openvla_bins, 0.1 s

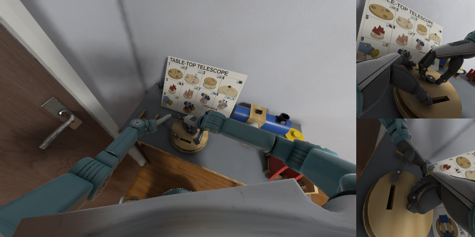R 61 63 674, 1 55 83, -61 -65 44, 34, tips 14 22 125, 24 72 126, 6 71 126. L 13 49 686, 85 48 22, -35 82 -46, 96, tips 17 9 122, 24 -106 124, 6 -107 125. Base. Camera 654, 0 -56 -83

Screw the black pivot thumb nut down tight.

128 128 128 128 109 98 92 128 128 128 128 128 128 128 128 128 128 128 128 128 128 128 255 128 128 128 128 128 128 128 128 128 128 128 128
